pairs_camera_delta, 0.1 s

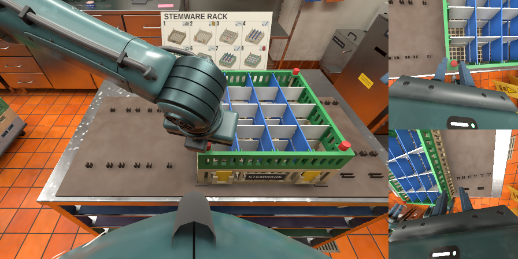R 463 -113 443, -34 63 70, 94 23 25, 28. L 23 15 404, 12 25 96, 97 19 -17, 28. Base. Head 0 48. Camera 503, 0 -67 -74

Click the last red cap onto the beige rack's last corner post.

R: position x=-1 y=+0 z=+0 | L: position x=-35 y=-14 z=-26 rotation rx=-8.5 ry=-2.8 rz=-0.9 | base forward=+0 left=+0 turn_left=+0.0 | head pan=+0.1 tilt=-0.1
